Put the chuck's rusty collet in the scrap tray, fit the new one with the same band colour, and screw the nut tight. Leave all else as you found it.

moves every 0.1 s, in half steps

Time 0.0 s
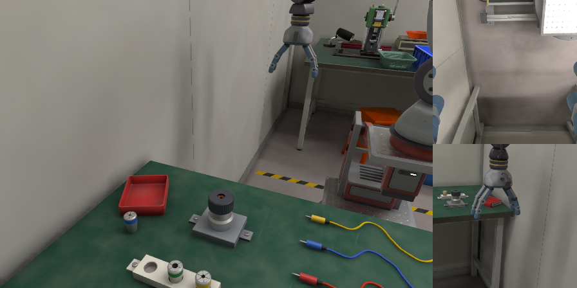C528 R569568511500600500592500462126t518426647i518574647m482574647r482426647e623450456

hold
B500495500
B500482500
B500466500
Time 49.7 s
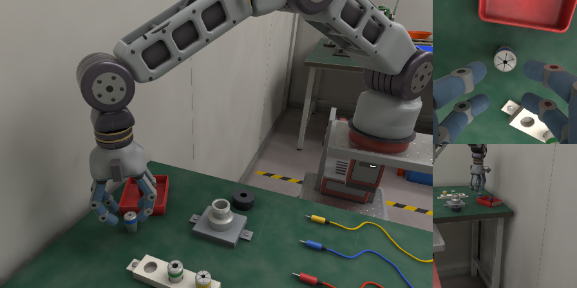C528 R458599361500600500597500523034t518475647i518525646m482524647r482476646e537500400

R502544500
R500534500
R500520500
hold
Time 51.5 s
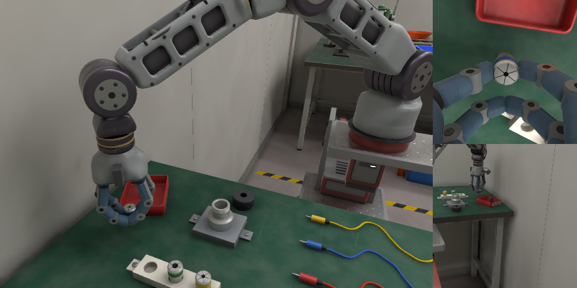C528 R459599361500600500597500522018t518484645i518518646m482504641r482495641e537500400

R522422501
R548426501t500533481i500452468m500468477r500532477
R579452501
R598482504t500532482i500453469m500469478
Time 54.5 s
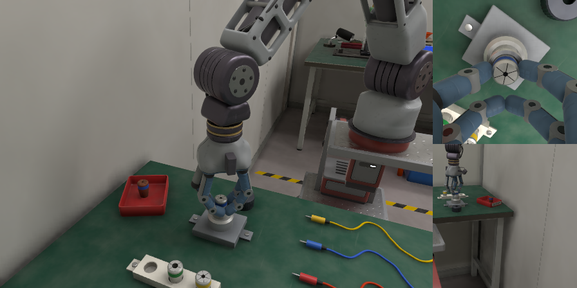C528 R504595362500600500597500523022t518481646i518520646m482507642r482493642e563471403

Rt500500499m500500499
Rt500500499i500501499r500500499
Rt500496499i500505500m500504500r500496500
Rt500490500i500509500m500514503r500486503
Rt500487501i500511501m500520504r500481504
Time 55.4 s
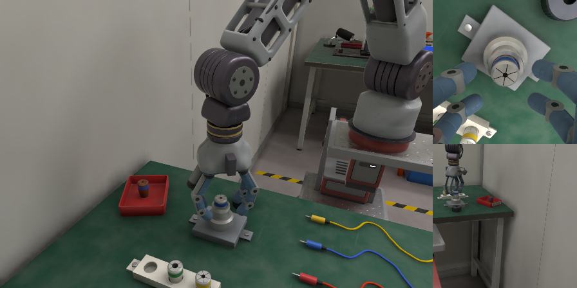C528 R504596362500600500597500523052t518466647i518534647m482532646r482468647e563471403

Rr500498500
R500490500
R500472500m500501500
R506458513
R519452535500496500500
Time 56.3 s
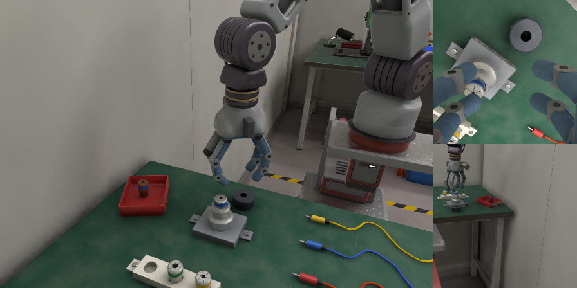C528 R511586376500600500596500527052t518466647i518534647m482533647r482467646e573460415

R532546559500492500500
R516550530500492500500
R505540511
R502520502
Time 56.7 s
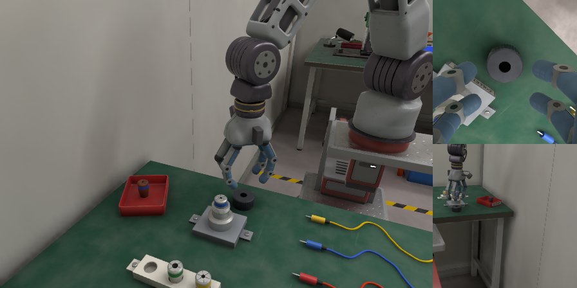C528 R517596386500600500595500532052t518466647i518534646m482533647r482467646e571461416

hold
hold
hold
R498522500
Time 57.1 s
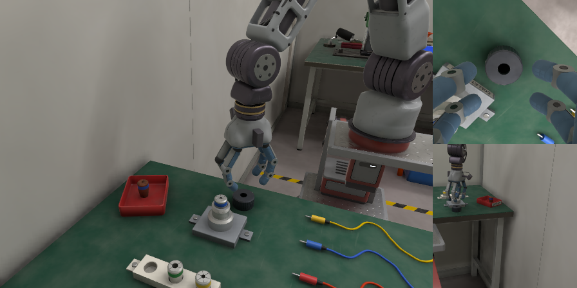C528 R517597386500600500595500532052t518466647i518534646m482533647r482467646e570461416

R498544500
R500552500
R500546500
R500540500
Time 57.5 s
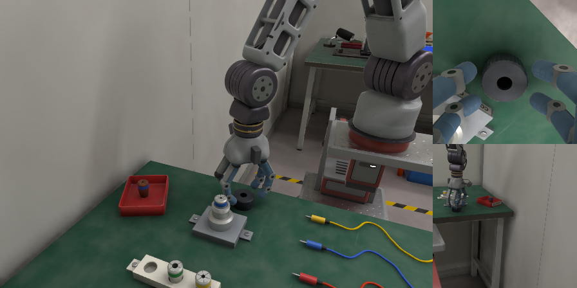C528 R517607386501600500595500532052t518466647i518534646m482533647r482467646e565465413

R500532500
R500518500
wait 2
Rt500502500i500498500m500498500r500502500
Rt500506500i500495500m500495500r500505500
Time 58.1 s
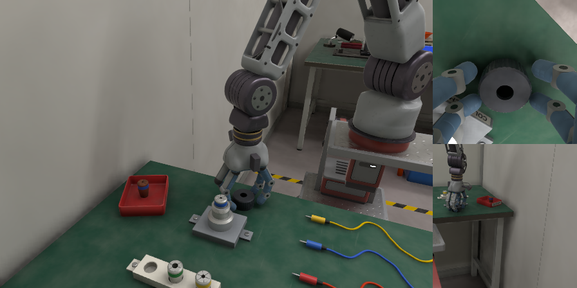C528 R517610386500600500595500532050t518467647i518533647m482533647r482468646e562468411

Rt500509500i500492500m500491500r500508500
Rt500510500i500490500m500489500r500510500
Rt500505500i500495500m500495500r500505500
Rt501500500i500499500m500500499r500501500
Rt500515495i500481494m500479493r500519494
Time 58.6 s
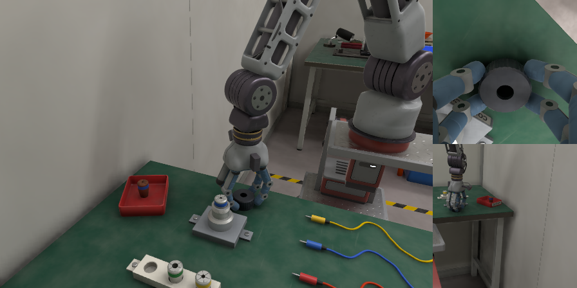C528 R517610386500600500595500532036t518474647i518526647m482526647r482474647e562468411

Rt500529487i500462482m500461481r500538482
R500498500t500537480i500451470m500450470r500549470
R500478500i500453471r500547471
R500452500
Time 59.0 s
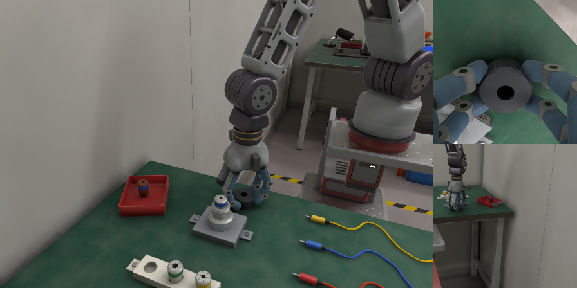C528 R517609386501600500595500532030t520478646i518524646m482523646r482478646e563467412

R500422500500498502500t499534482i500453471
R499404496500496500500m500452471
R485406478500494500500
R468424455500494500500
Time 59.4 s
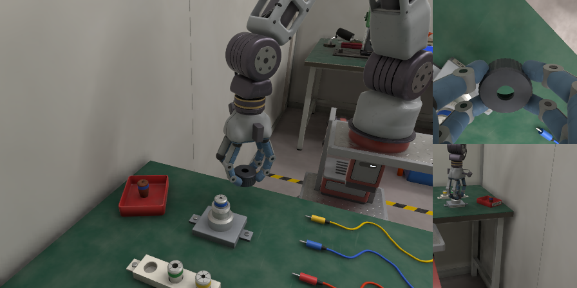C528 R516593386500600500594500534030t520478645i518524646m482524646r482478646e573459417

R453458433500494500500
R446488422500494498500
R451506429500494498500
R465504449500496500500
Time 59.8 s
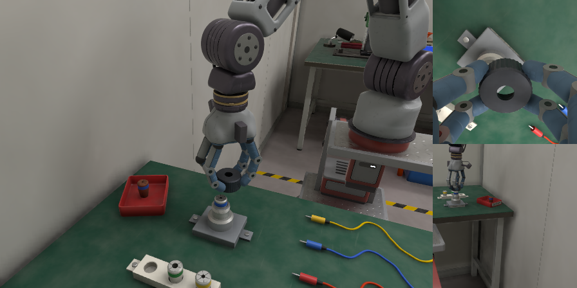C528 R506586370501600500592499539030t520478645i518524646m482524646r482478646e568464410

R481500473
hold
hold
Rt498533483i501453471m501452470r501546472
hold
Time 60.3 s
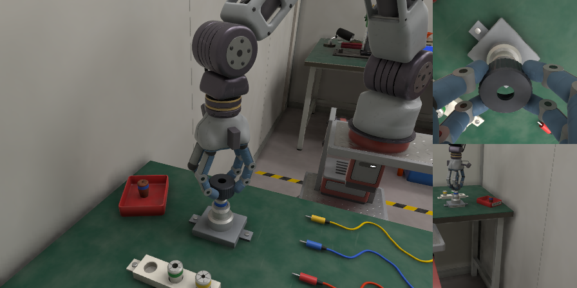C528 R503586367500600500592500540030t520478645i518524646m482524646r482478646e566466408

hold
R500514500
R500528500i501453471m501452471r501546472
R500532500i501453471m501452471r501546472
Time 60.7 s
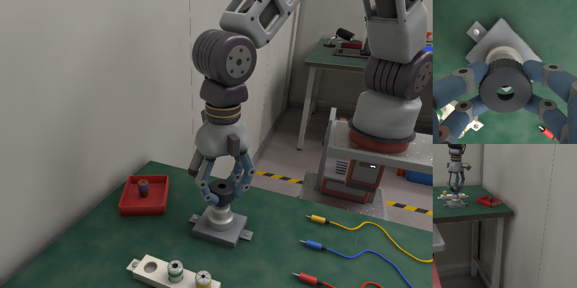C528 R503590367500600500592500540030t519478646i518524646m482524646r482478646e565467407

R498524500i501453471m501452471r501546472
R500522500i501453471m501452471r501546472
R500518500i501453471m501452471r501546472
R500510500i501453471m501452471r501546472
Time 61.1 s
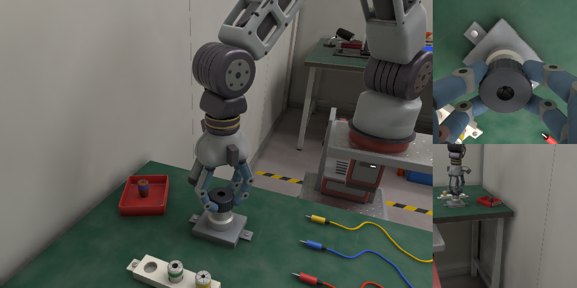C528 R503594366500600500592500540030t519478646i518524646m482524646r482478646e563469406

Ri502453471m502452471r502546472
Ri502453471m502452471r502546472
Ri502453471m502452471r502546472
R500504500500502500500i502453471m502452471r502546472
R500504500500514500500i502453471m502452471r502546472
R500504502500532502500i502453471m502452471r502546472
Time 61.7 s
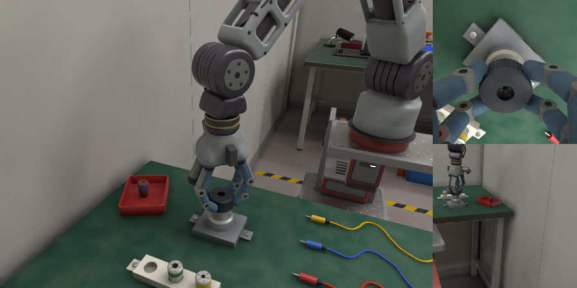C528 R503594366500600500594500533030t519478646i518524646m482524646r482478646e563470406

R500504502502564502500i502453471m502452471r502546472
R500504500502596500500i502453471m502452471r502546472
R500504500500612500500i502453471m502452471r502546472
R500504500500616500500i502453471m502452471r502546472
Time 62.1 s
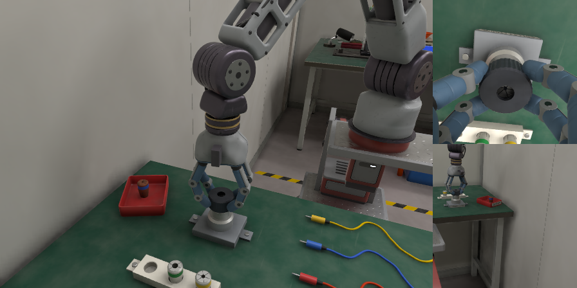C528 R503594367500600499594500467030t519478646i518524646m482524646r482478646e563469406

R500504500502616500500i502453471m502452471r502546472
R500504500502616500500i502453471m502452471r502546472
R500504500502616500500i502453471m502452471r502546472
R500504500500616500500i502453471m502452471r502546472
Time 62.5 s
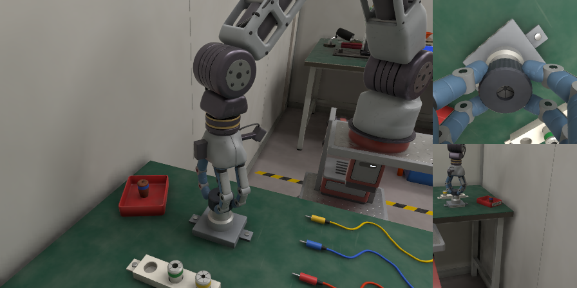C528 R503594367500600500549500413030t519478646i518523646m482523646r482478646e563469406

R500504500500616500500i502453471m502452471r502546472
R500504500502616498500i502453471m502452471r502546471
R500504500502616498500i502453471m502452471r502546471
R500504500500616500500i502453471m502452471r502546471
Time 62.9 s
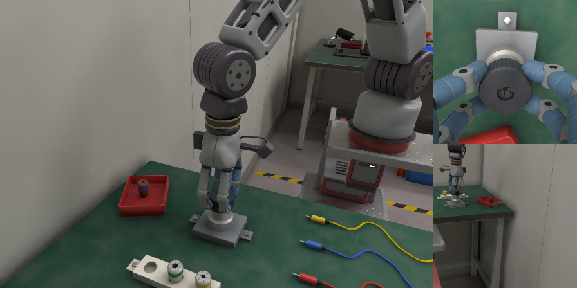C528 R503595367500600500459500409030t519478646i518523646m482523646r482478646e563469406

R500504500500616500500i502453471m502453471r502546471
R500504500500616498500i502453471m502453471r502546471
R500504500502616498500i502453471m502453471r503546472
R500504500502616498500i503453471m503453471r503546471
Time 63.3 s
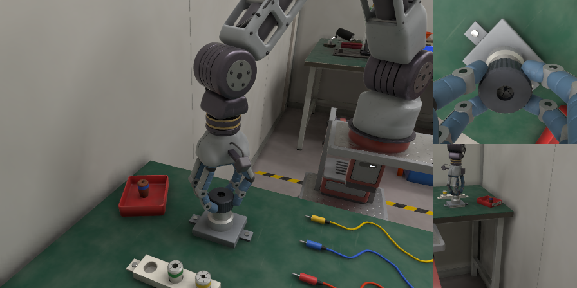C528 R503595367500600500409500459030t519478646i518523646m482523646r482478646e563469406

R500504500500616500500i503453471m503453471r503546471
R500504500500616500500i503453471m503453471r503546471
R498504500500616498500i503453471m503453471r503546471
R498504500500616498500i503453471m503453471r503546471
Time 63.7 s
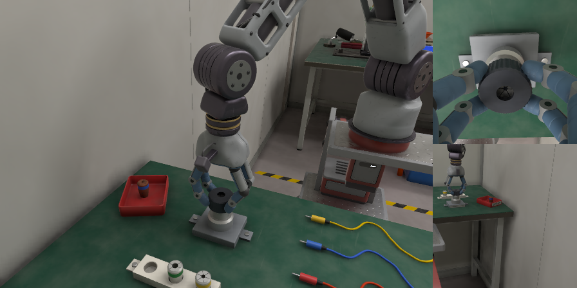C528 R503595367500600500413500549030t519477646i518523645m482523646r482477646e563469405

R500504500500616500500t498534483i503453471m503453471r503546471
R500504500500616500500i503453471m503453471r503546471
R500504500500616500500i503453471m503453471r503546471
R500504502500616500500i503453471m503453471r503546471
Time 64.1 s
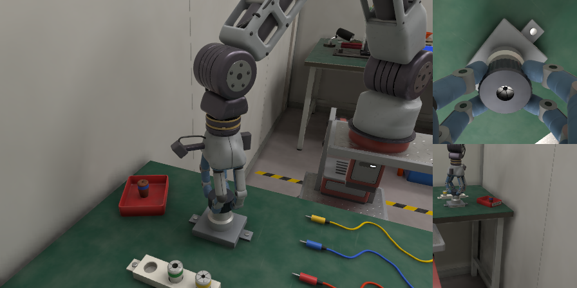C528 R503595366500600500467500595030t519477646i518523646m482523646r482478646e563469405

R500504502500616500500i503453471m503453471r503546471
R500504502500618500500i503453471m503453471r503546471
R500504500500618500500i503453471m503453471r503546471
R500504500500608500500i503453471m503453471r503546471
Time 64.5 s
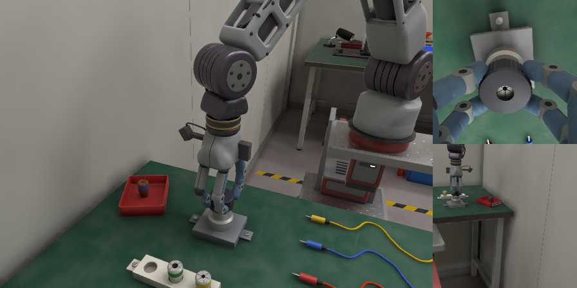C528 R503595366500600500557500582030t519477646i518523646m482523646r482478646e563469405

R500504502500570500500i503453471m503453471r503546471
Ri503453471m503453471r503546471
Ri503453471m503453471r503546471
Ri503453471m503453471r503546471
Rt499526488i503462481m503462481r503537481
Rt500509497i501486496m501486496r501514496
Rt500499500i500500501m500500501r500500501
Rr500501500
Ri500500499m500500499r500500499
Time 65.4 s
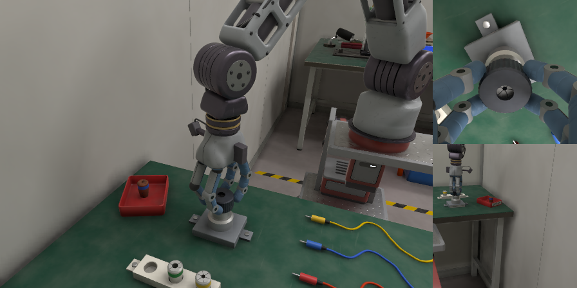C528 R503595366500600500572500569035t519475646i518526646m482526646r482475646e563469406

Rt500500499i500500499m500500499r500500499
Rt500498500i500502500m500502500r500498500
Rt499495500i500505500m500505500r500495500
Rt499493501i500506501m500506501r500493501
R500502500t500496501
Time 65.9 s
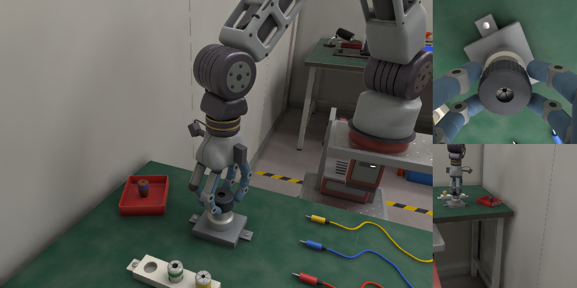C528 R503595367500600500572500569043t518470646i518530646m482530646r482471646e563470406

R500500500500494500500i500501500m500501500r500498500
R500500500500456500500
R500500500500416500500r500501500
R500500500500396500500
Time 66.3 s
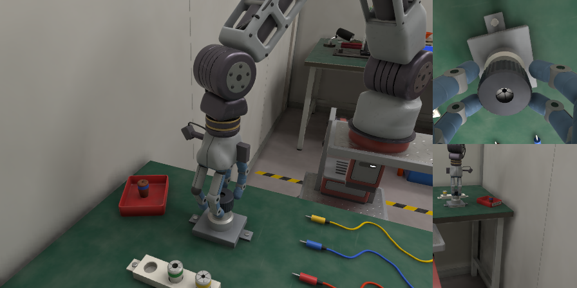C528 R503595367500600500549500587046t519469647i518531646m482531646r482469646e563470405

R500500500500392500500
R500500500500392500500
R500500500500392500500
R500498500500390498500
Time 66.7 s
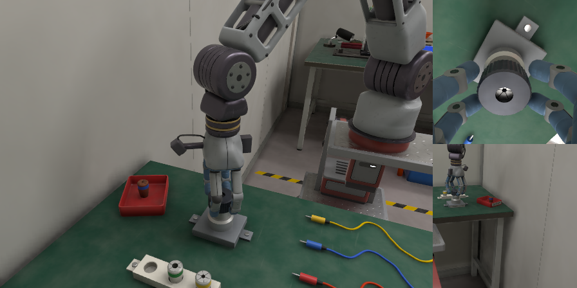C528 R503595367500600500482500598046t519469647i518531646m482531646r482469646e563470405

R500498500500390498500
R500500500498390500500
R500500500498392500500
R500500500500392500500
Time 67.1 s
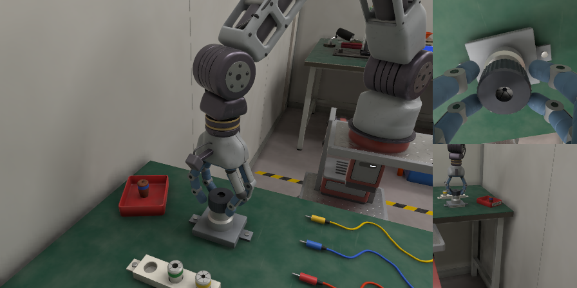C528 R503595367500600500412500548046t519469647i518531646m482531646r482469646e563470406

R500500500500390500500
R500500500500390500500
R500500500498392500500
R500500500498392500500
